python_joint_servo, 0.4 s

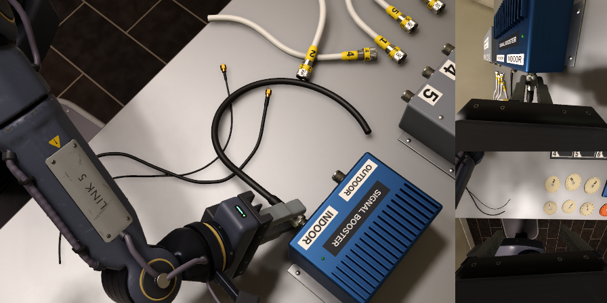R joints -40 6 -20 96 -17 85 23, 375 -178 302, 0 0 -100, 0 -100 0, 110. L joints -34 78 -27 62 -56 67 42, 643 146 43, 34 78 -53, -6 -54 -84, 19. Torso joints 527. Camera 754 -34 780, -29 26 -92, 81 58 -9
right.servo_j([-0.695, 0.100, -0.341, 1.684, -0.295, 1.492, 0.395])
right.gripper.move(0.110)
left.servo_j([-0.600, 1.363, -0.475, 1.083, -0.975, 1.167, 0.734])
left.gripper.move(0.019)
torso.move(0.527)

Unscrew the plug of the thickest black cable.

right.servo_j([-0.694, 0.101, -0.342, 1.682, -0.295, 1.492, 0.394])
left.servo_j([-0.490, 1.163, -0.346, 1.190, -0.862, 0.975, 0.658])
left.gripper.move(0.000)
